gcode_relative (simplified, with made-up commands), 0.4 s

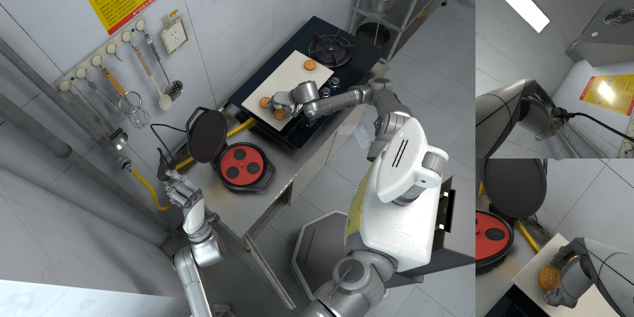R 499 -383 739, 0 0 -100, 98 -21 0, 50, tips 13 17 134, 26 83 135, 6 84 135, -11 44 66. L 617 188 1225, 90 -29 33, 42 32 -85, 3, tips 18 -43 131, 17 -76 134, 7 -49 68, -11 -46 60. Base. Camera 268 370 1953, 24 -36 -90, -93 -36 -11

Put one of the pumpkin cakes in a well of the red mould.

T1 G91 G1 X16.5 Y12.6 Z36.4 A0.0 B0.0 C0.0 S34.9
T1 M100 (thumb) 0.3 0.5 0.9
T1 M100 (index) -0.5 -1.4 0.7
T1 M100 (ring) 0.0 1.0 -1.8
T2 G91 G1 X0.0 Y0.0 Z0.0 A0.0 B0.0 C0.0 S0.0
